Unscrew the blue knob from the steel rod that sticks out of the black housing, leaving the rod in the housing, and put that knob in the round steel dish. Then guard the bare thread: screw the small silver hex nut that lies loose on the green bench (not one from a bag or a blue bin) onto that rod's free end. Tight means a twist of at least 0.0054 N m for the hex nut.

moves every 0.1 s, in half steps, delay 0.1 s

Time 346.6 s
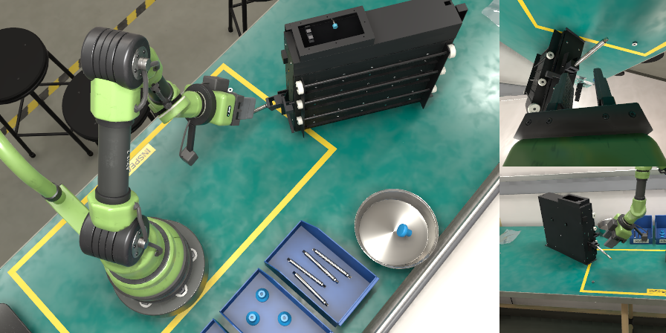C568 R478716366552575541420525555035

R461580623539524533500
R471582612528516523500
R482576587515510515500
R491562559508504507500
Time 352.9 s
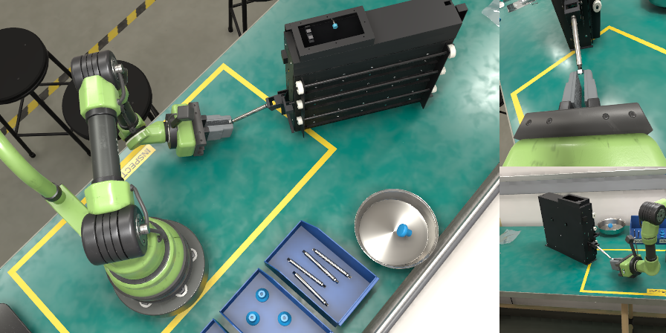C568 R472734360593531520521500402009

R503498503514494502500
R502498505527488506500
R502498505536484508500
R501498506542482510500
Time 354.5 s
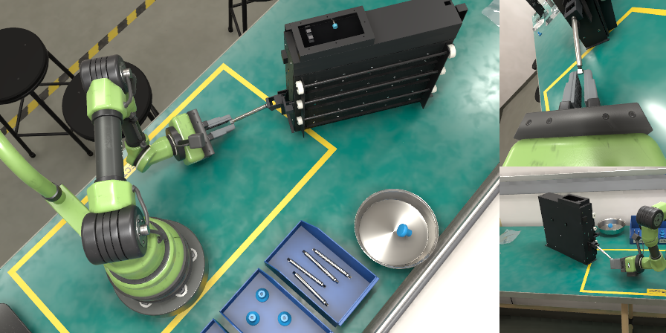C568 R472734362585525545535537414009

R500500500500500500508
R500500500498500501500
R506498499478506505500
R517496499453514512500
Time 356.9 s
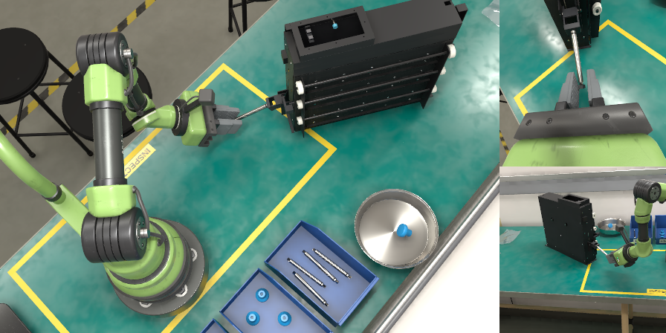C568 R475729361585551516520497402017

R527558501
R517534494
R496486491
R479446492
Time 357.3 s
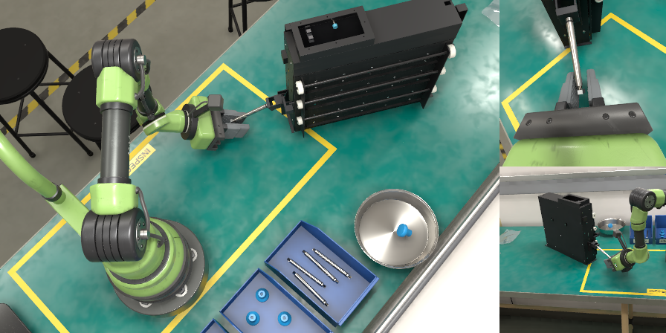C568 R479736361585551515520496402017

R475442498
R485464505
R503512507
R521552508
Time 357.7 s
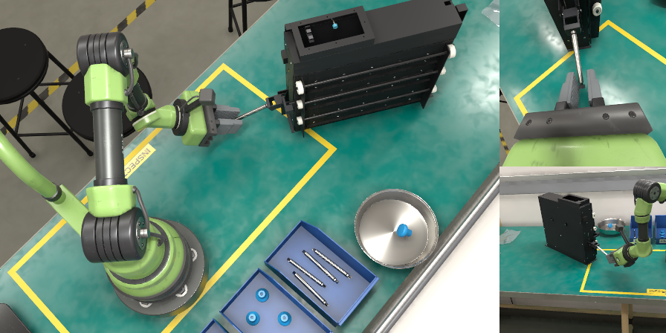C568 R476729361585551516520497402017

R525558502
R515536495
R496486491
R479446492
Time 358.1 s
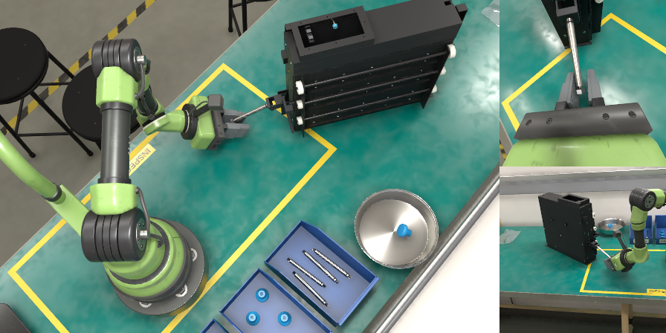C568 R479737361585551515520496402017

R476442500
R485462505
hold
hold
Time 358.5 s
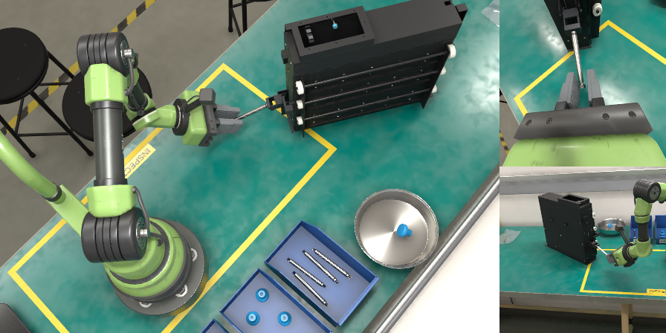C568 R476729361585551516520497402017

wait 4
R498500501
hold
hold
hold
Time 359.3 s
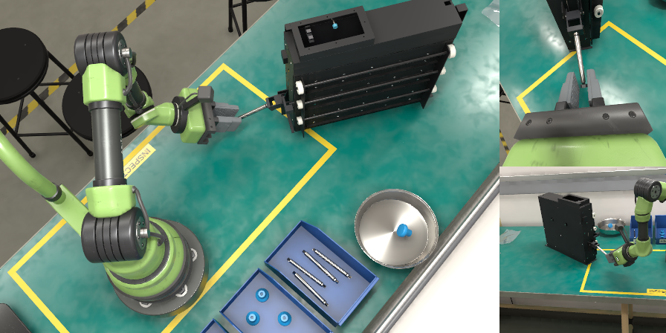C568 R475728361585551515520496402017

R514534502
R526562504
R526558499
R513528494
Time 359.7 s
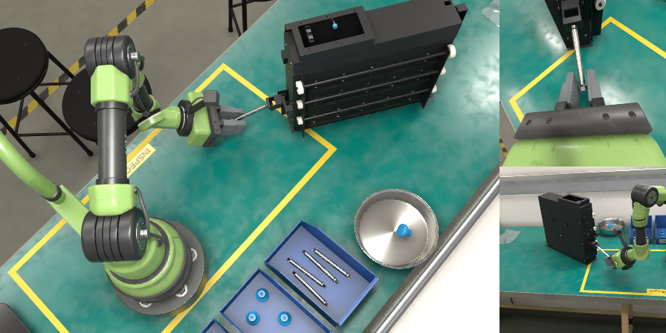C568 R478736362585551515520496402017

R491478491
R477442493
R476444500
R487472506
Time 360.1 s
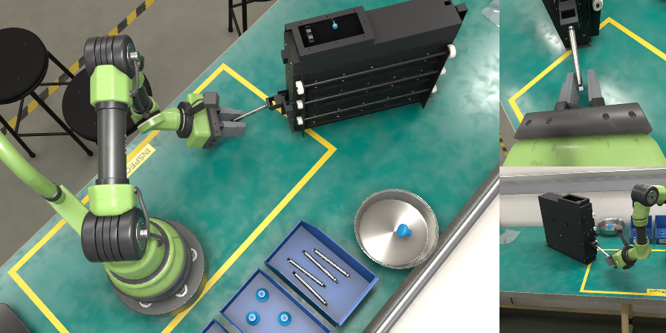C568 R476730361585551516520497402017

R508522507
R525556506
R524556500
R513528494
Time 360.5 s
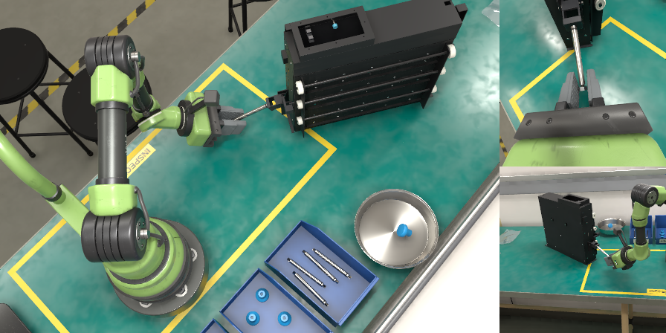C568 R479735362585551515520496402017

R492478493
R477442493
R476444500
R487474506
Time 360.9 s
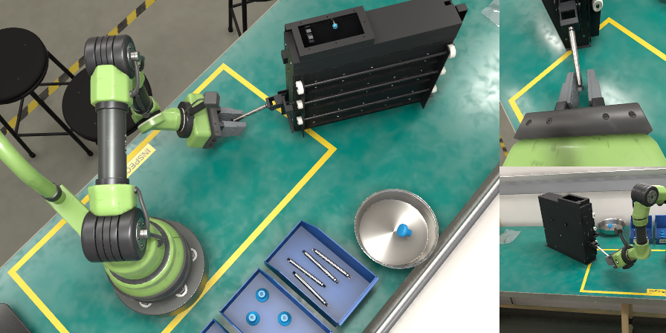C568 R476730361585551516520497402017

R509522509
R525556506
R524554500
R512526492
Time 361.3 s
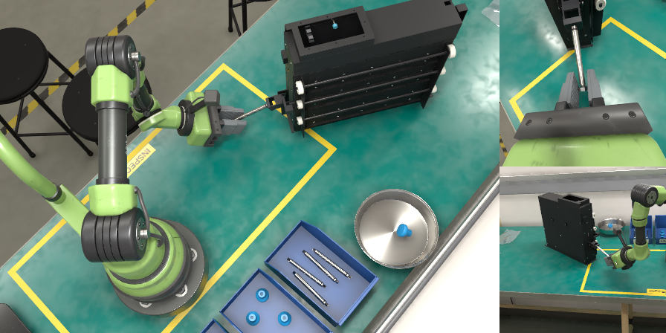C568 R479735362585551515520496402017

R491478491
R477444493
R477446502
R487472506
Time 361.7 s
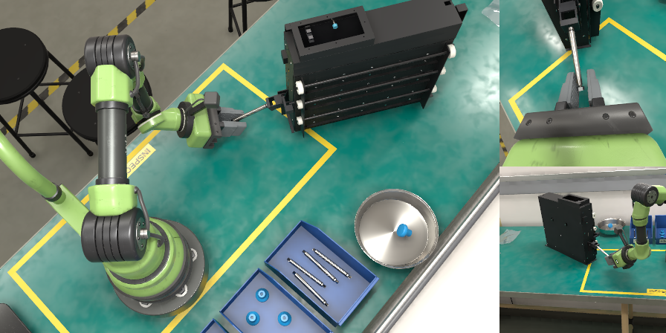C568 R476730361585551516520497402017

R508522507
R525556506
R524556500
R513526494
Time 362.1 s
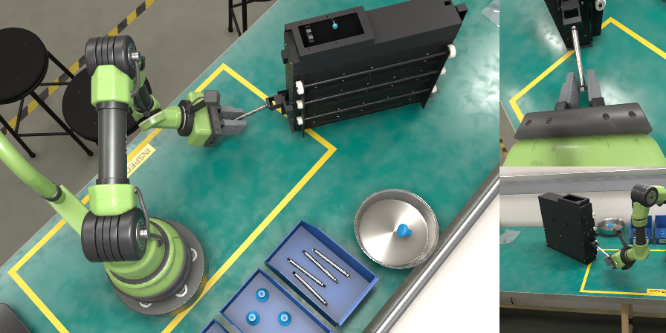C568 R479735362585551515520496402017

R491476491
R477442493
R476446500
R487474506
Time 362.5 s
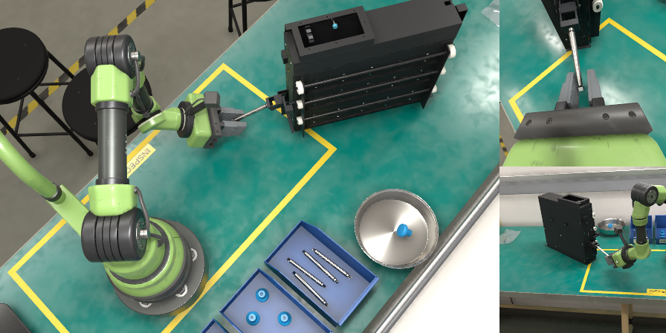C568 R476729361585551516520497402017

R509522509
R525556506
R524554500
R512526492
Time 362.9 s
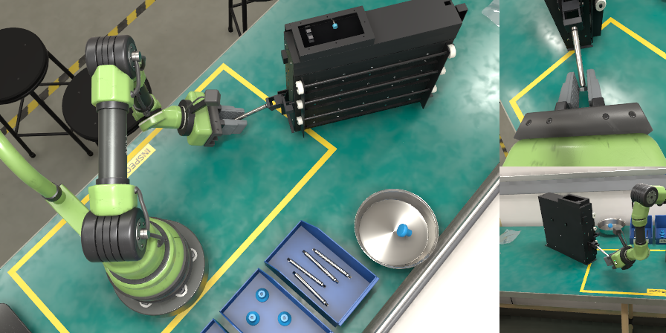C568 R479735362585551515520496402017

R492478493
R477444493
R478446499
R485468507
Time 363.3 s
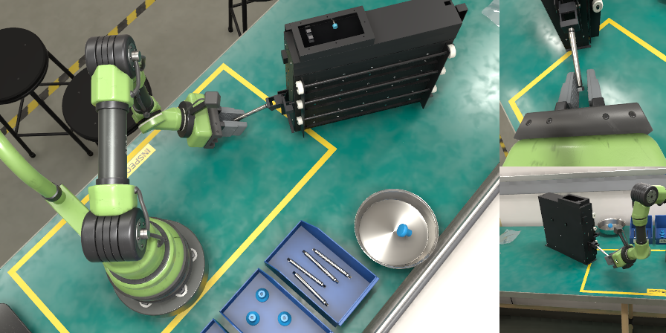C568 R477730361585551516520497402017

hold
hold
hold
hold
hold
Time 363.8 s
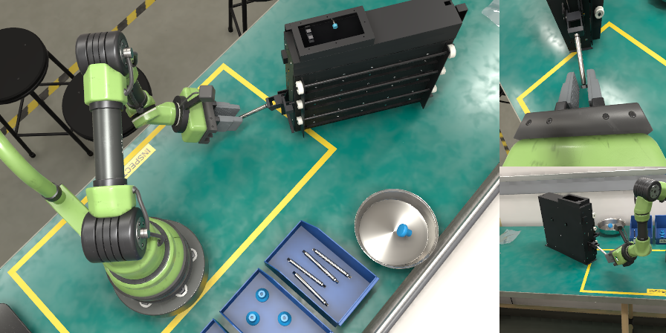C568 R476728362585551516520497402017

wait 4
R513532501
R525560502
R523558498
R512528492
R491478491
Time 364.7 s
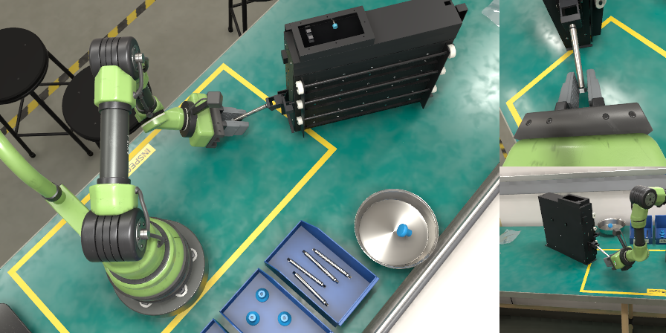C568 R479736362585551515520496402017

R477442493
R476444500
R487474506
R508522507
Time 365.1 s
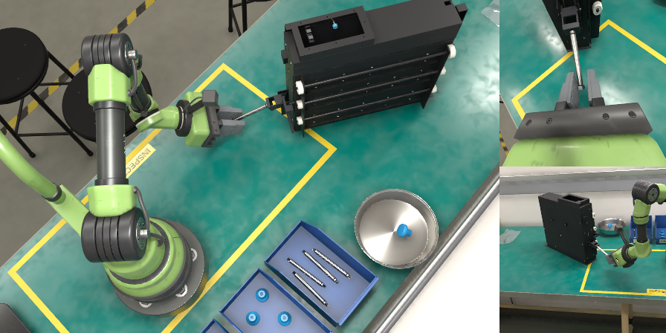C568 R476729361585551516520497402017

R523558507
R524554500
R513526494
R491476491
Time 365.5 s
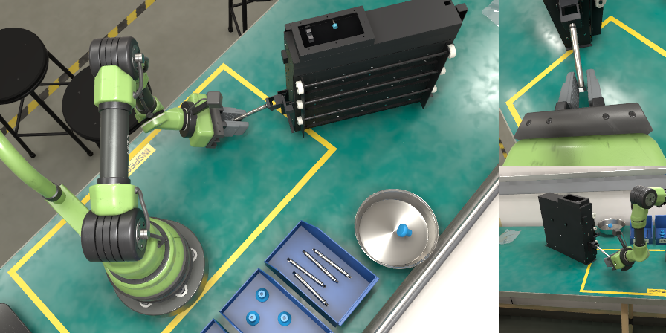C568 R479736362585551515520496402017

R477444493
R478446499
R487474506
R508522507
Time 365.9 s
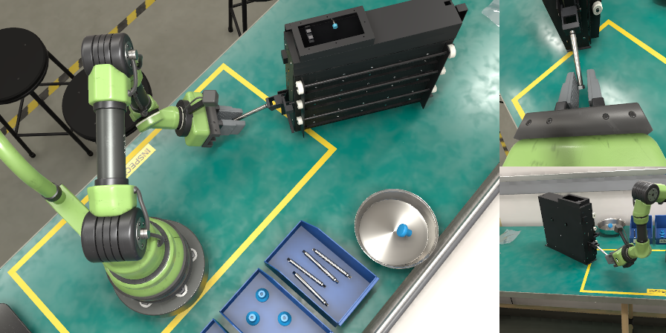C568 R476729361585551516520497402017

R523556507
R524554500
R513526494
R492478493
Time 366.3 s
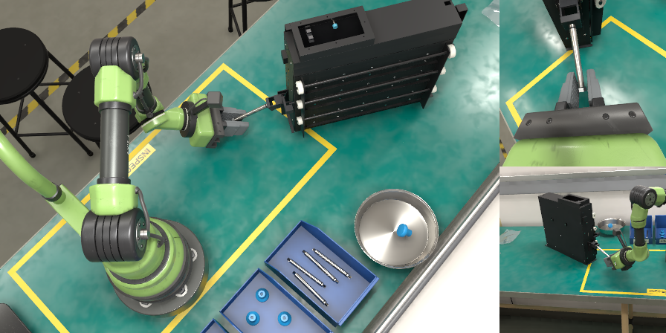C568 R479736361585551515520496402017

R477442493
R476444500
R487472506
R508522507
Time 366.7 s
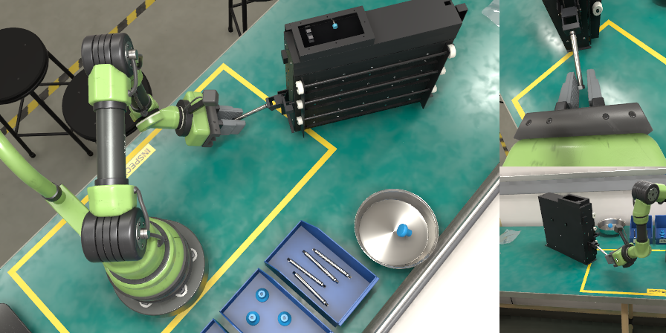C568 R476729361585551516520497402017

R525558506
R524556500
R513528494
R491476491
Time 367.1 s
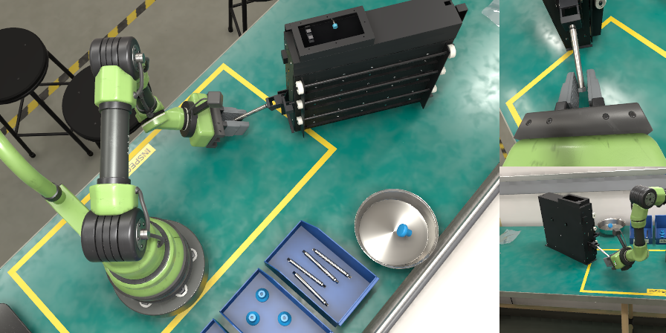C568 R479736362585551515520496402017

R477442493
R478444499
R487472506
R508522507
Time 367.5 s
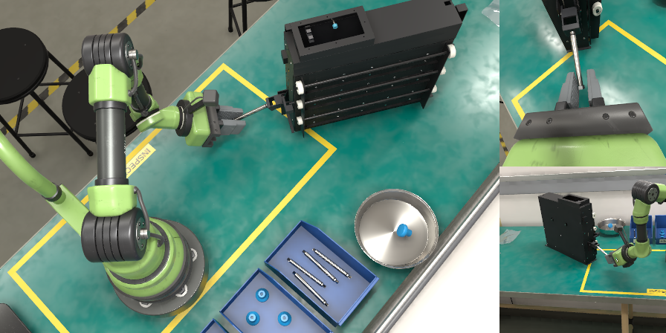C568 R477729361585551516520497402017

R523558507
R524556500
R513526494
R491476491
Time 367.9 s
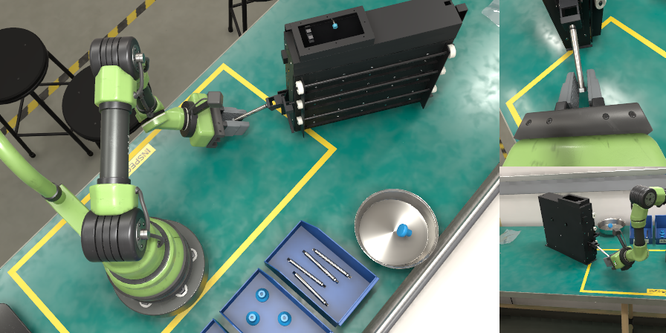C568 R479736362585551515520496402017

R477442493
R476446500
R485468505
R494490507
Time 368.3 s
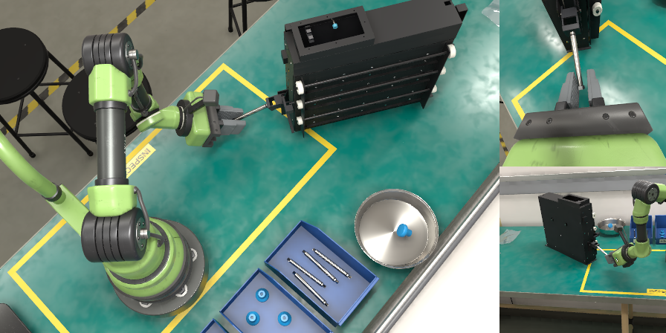C568 R476729361585551516520497402017

hold
hold
hold
hold
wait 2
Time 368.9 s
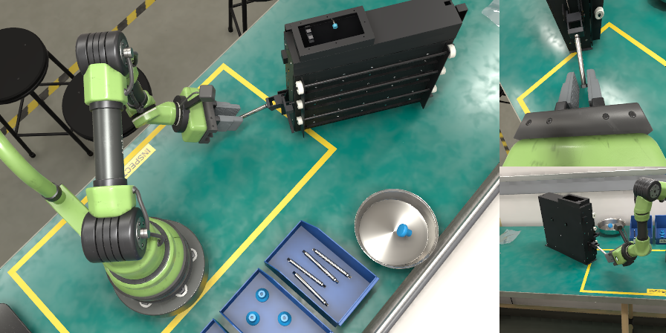C568 R476728362585551515520497402017

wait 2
R513532501
R525560502
R526558499
R515528493
R491478491
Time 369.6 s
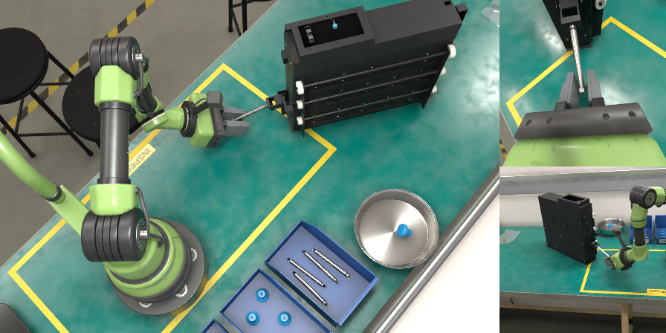C568 R480736362585551515520496402017

R476442491
R476444500
R485470505
R489506505
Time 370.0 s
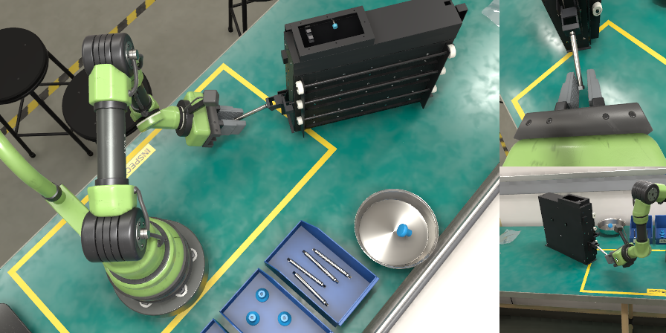C568 R477729361585551516520497402017

R490528502
R493528499
hold
hold
